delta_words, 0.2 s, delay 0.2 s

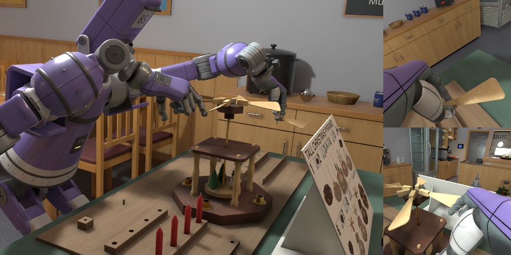R -6 207 935, 32 83 45, 94 -22 -25, 59, tips 15 -4 124, 15 97 125, 6 43 75, -10 41 66. L 307 268 1271, 17 96 -21, -67 -4 -74, 1, tips 15 -36 124, 16 -58 126, 7 -44 67, -10 -41 59. Base. Camera 485, 2 25 97, 100 -6 0

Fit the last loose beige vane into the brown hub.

R right 0 open 1t501500500m500500500r500500500 L left 28 up 64 near 86 cw 5 tipright 2t501494498i500507498m500500500r500500500 B500500500
